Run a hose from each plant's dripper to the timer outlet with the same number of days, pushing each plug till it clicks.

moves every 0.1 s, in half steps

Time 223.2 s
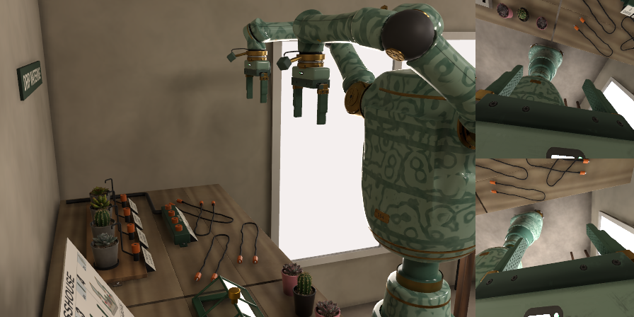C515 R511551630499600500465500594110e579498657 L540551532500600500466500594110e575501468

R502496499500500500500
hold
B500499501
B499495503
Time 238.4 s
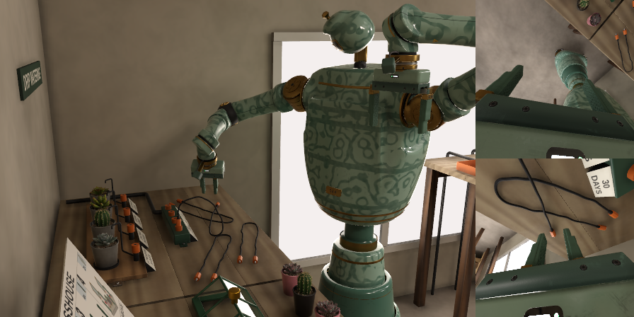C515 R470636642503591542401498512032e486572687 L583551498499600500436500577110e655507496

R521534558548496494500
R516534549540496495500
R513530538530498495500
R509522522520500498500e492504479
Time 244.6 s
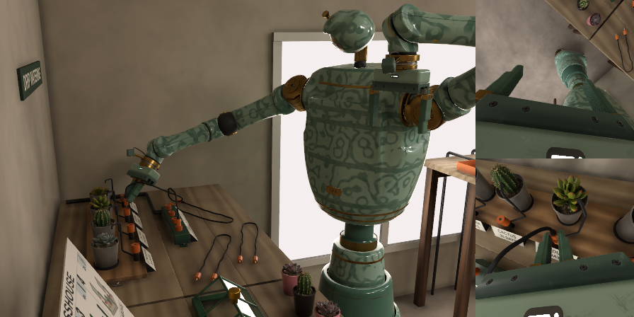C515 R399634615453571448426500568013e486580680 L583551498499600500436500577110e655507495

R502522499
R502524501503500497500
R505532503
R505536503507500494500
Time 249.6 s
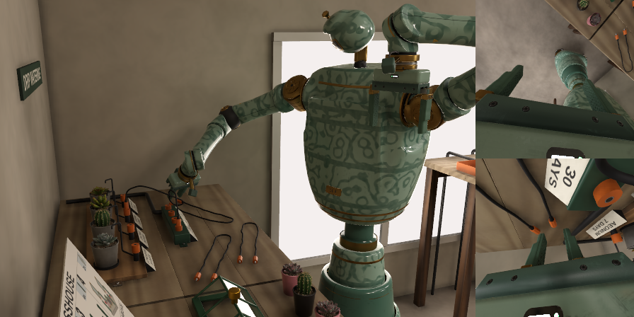C515 R435645655459577549423499436032e488575688 L583551498499600500436500577110e655507495

R501504502502500499500
hold
hold
hold
R497504505500500500497
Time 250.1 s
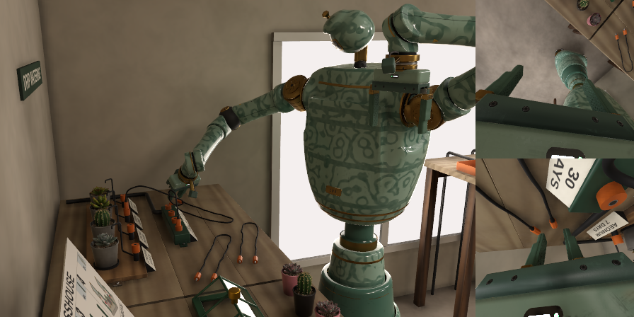C515 R435645655459577550423500436032e488576687 L583551498499600500436500577110e655507495

R494512508
R491522511500500500495
R489528514498500501495
R489530514
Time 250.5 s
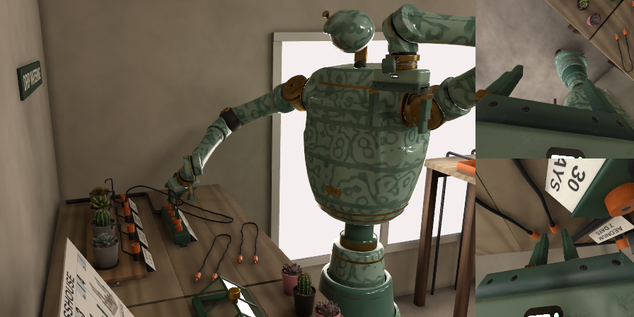C515 R433650658459577549423500436024e488577687 L583551498499600500436500577110e655507495

R493526510
R496518507
R499510504
R500504500
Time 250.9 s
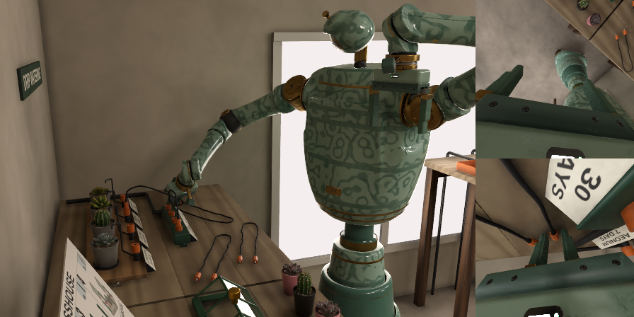C515 R432654660459577549423500436024e489579686 L583551498499600500436500577110e655507495

hold
hold
R500498500500500500476
hold
hold
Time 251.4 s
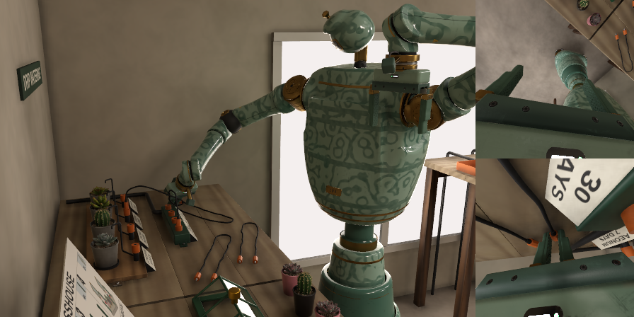C515 R432654659459577549423500436014e489579686 L583551498499600500436500577110e655507495

hold
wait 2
R502492499498502501500
R503480495494504500500
R505468488484508496500
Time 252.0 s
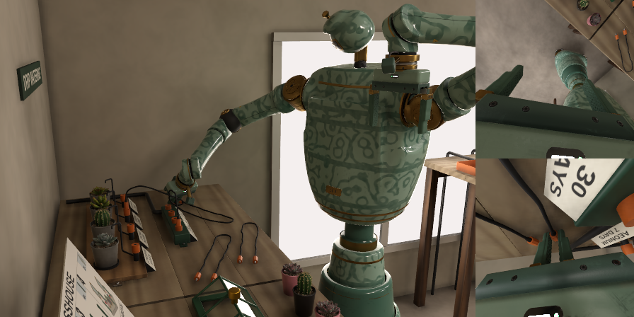C515 R432652659459578548422498437014e489578687 L583551498499600500436500577110e655507495

R505460482476514495500
R508456471465520494500
R510456462458522491500
R512458455454524493500
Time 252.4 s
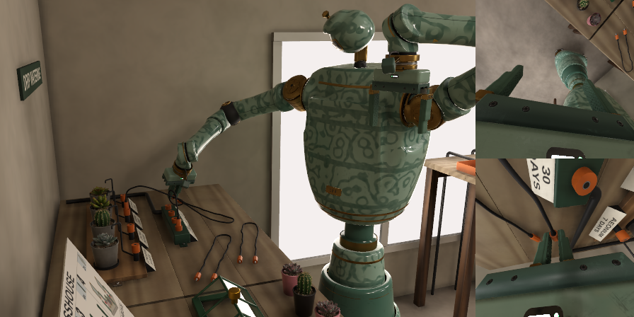C515 R433643653468589532414488450014e489571692 L583551498499600500436500577110e655507495

R513462450452526493500
R513466444452524491500
R514470440452524491500
R513472438452524491500
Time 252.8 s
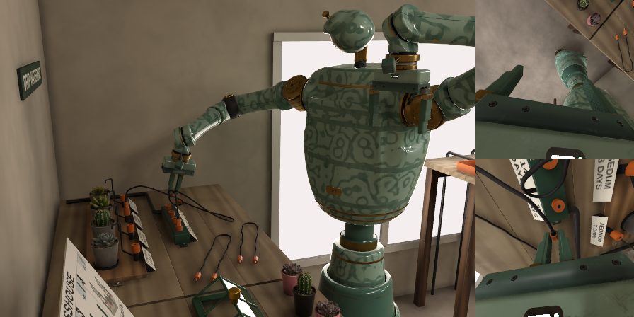C515 R436636640477597503406478473014e490565696 L583551498499600500436500577110e655507495

R513476438452524491500
R513478436452524491500
R514480433452524493500
R513484432452524493500
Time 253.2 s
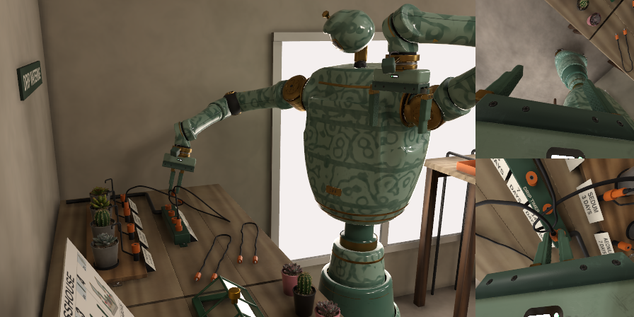C515 R438630626479594472402478499014e491562698 L583551498499600500436500577110e655507495

R514488433452524491500
R511492432452524491500
R512498434452524493500
R511508438454524493500
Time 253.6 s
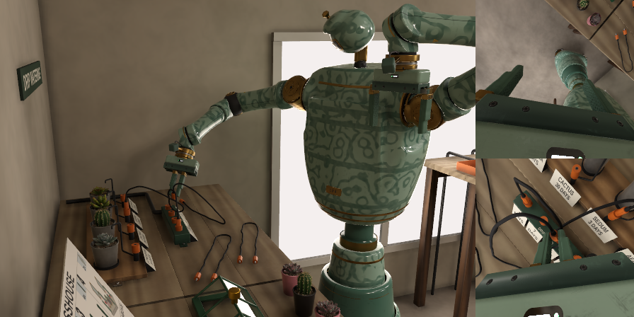C515 R440629611477580445404488524014e492564699 L583551498499600500436500577110e655507495

R511514445458520493500e500522494
R510522455468516497500
R507526467479512498500
R505524480489506497500
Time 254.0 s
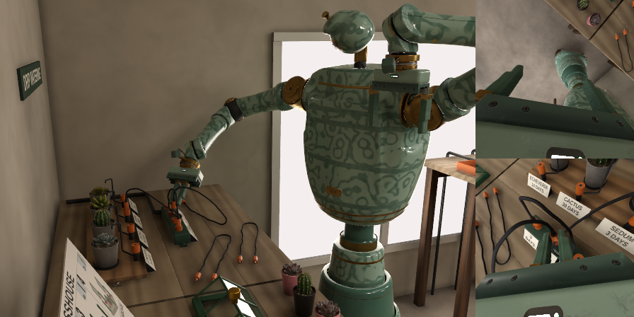C515 R442633601471566430407499538014e492570697 L583551498499600500436500577110e655507496

R504516491
R501508498
hold
hold
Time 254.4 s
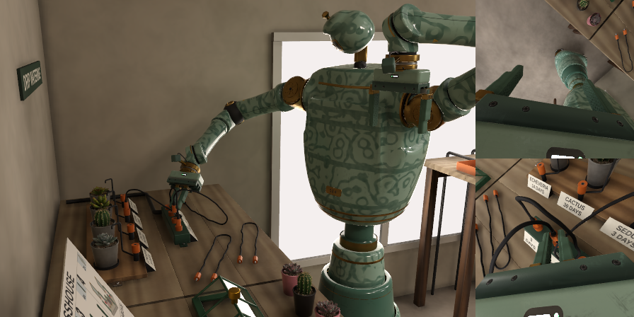C515 R442635600471564429408500538014e492572696 L583551498499600500436500577110e655507496

hold
hold
R502502499
R502506499
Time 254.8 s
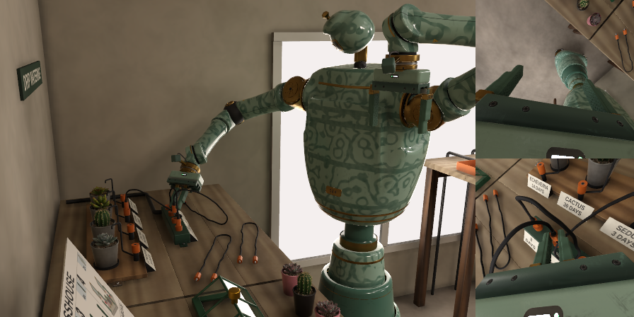C515 R442635600471565429408500538014e492572696 L583551498499600500436500577110e655507496

R500512500
R500516500
R502520501
R502522501502500499500
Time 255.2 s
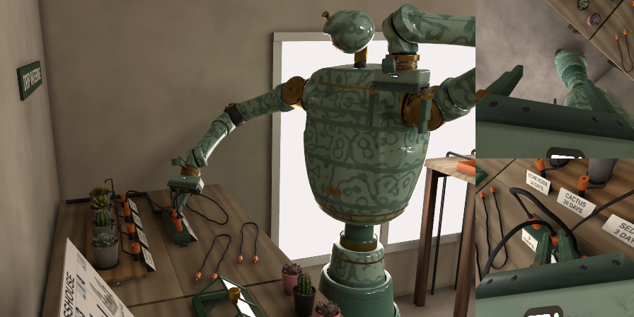C515 R442639600471564429408500538014e492574695 L583551498499600500436500577110e655507495

R502526501504500499500
R503534503508500498500
R505538503
R505540503
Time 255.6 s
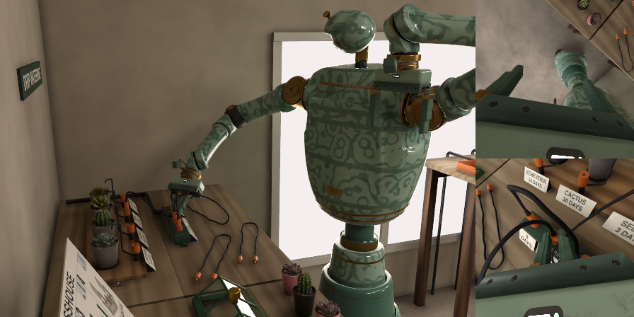C515 R442641600470564430408499539014e493576695 L584551498499600500436499577110e655507495

R505534503508498493500
hold
hold
hold
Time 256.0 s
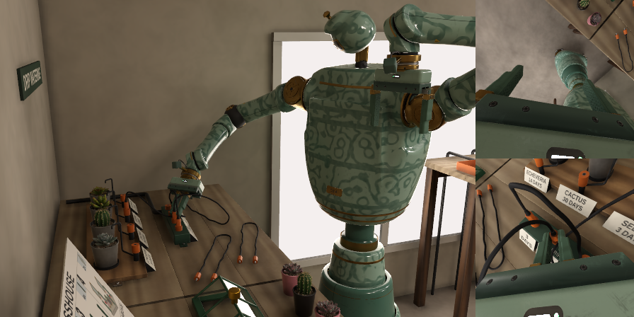C515 R442641600470564430408499539014e493576694 L584551498499600500436499577110e655507495

R505526503505500496500
R502516501503500497500
R502506499503498497500
R502498499501498498500
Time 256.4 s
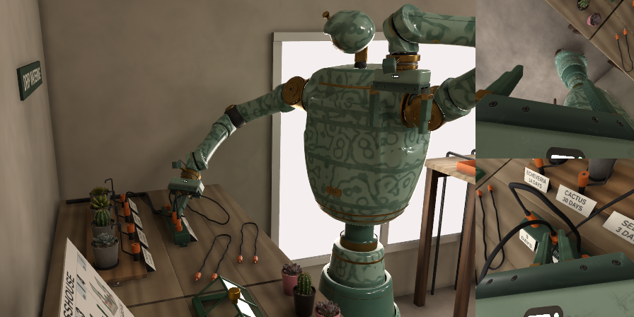C515 R442641600470564429408500539014e493575695 L583551498499600500436500577110e655507495

R502498499500500500500
hold
hold
hold
R502496499
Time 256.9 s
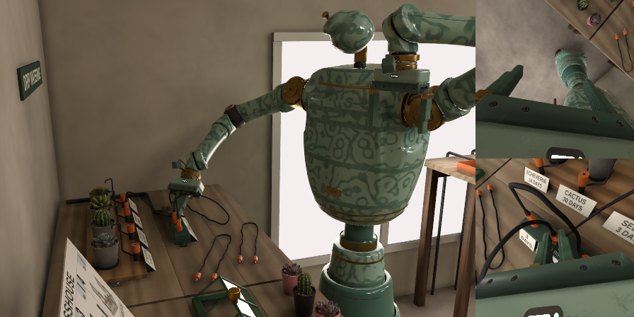C515 R442641600470564429408500539014e493575695 L583551498499600500436500577110e655507496

hold
R502496499500500500519
hold
hold
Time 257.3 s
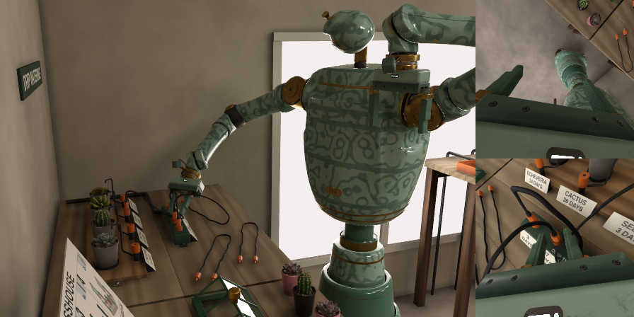C515 R442640600470564429408500539033e493575695 L583551498499600500436500577110e655507496

hold
R501500504
R502494508
R507480517
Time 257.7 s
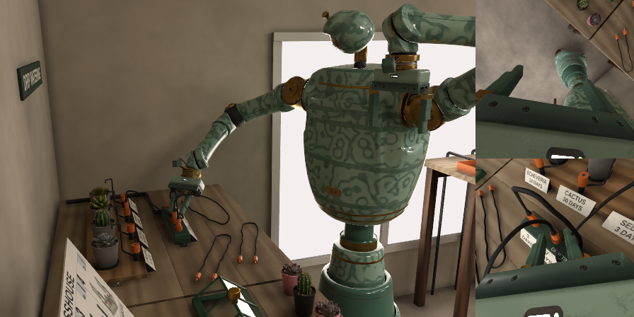C515 R443639601470564430408500539033e493574696 L583551498499600500436500577110e655507496

R510466528
R513454538506496500500
R515450546515494500500
R513456550523490502500
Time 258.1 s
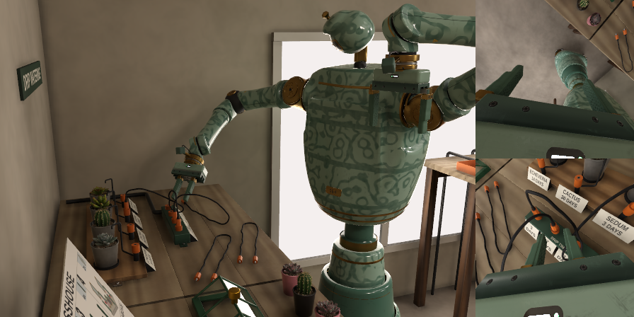C515 R446630610472570434407496536033e494562702 L583551498499600500436500577110e655507496

R509470554534486503500
R506486557544484502500
R502500558549482503500
R501508560551480502500
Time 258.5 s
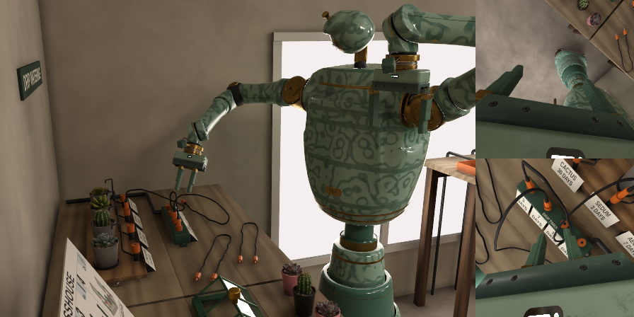C515 R447627622478587456403486521033e495554704 L583551498499600500436500577110e655507496

R501510562551480502500
R499512563551480502500
R499514561553480503500
R496518559553480503500
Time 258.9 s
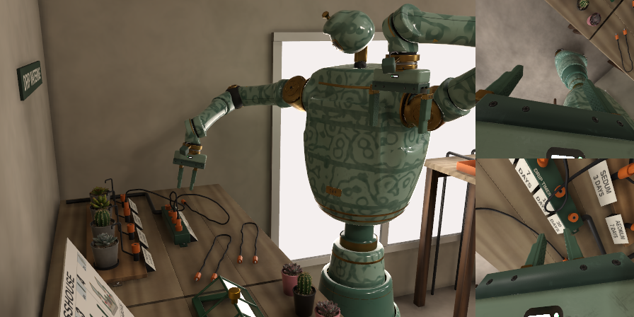C515 R448630634481597485402481502033e493557702 L583551498499600500436500577110e655507496

R496518559551482504500
R496518559551482504500
R496520559553480503500
R493522556553480503500
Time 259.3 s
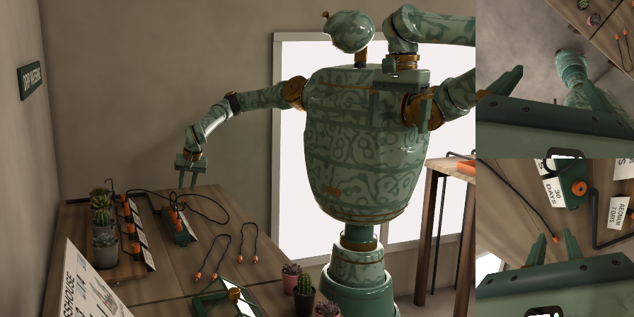C515 R447635649479595523404484478033e491563698 L583551498499600500436500577110e655507496

R493522554551482504500
R492524550551482504500
R493528546551480504500
R493530540545482504500
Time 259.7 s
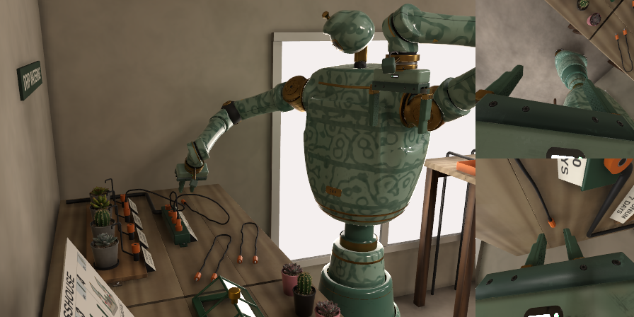C515 R445640659472581552408493460033e490571693 L583551498499600500436500577110e655507496

R494528531536486502500
R496524522525490501500
R498518513515494502500
R498510507
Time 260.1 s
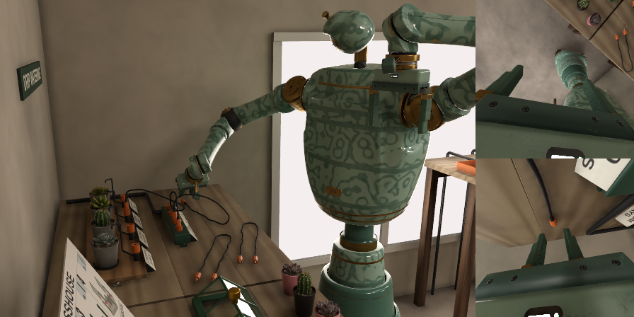C515 R444645664467571563411500454033e490577689 L583551498499600500436500577110e655507496

hold
hold
hold
R499504504500500500497
R496512507500500500493
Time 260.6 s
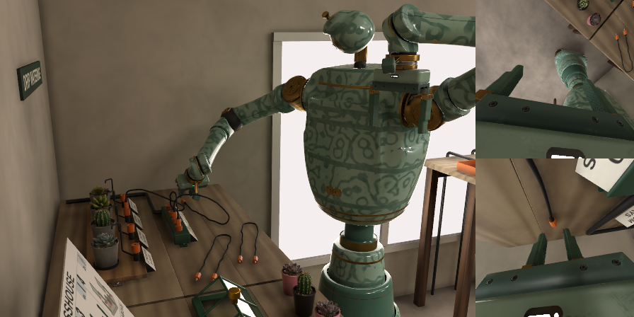C515 R444646664467571563411500454030e490577689 L583551498499600500436500577110e655507495

R494522514
R492528517
R494528516
R495526512500500500500
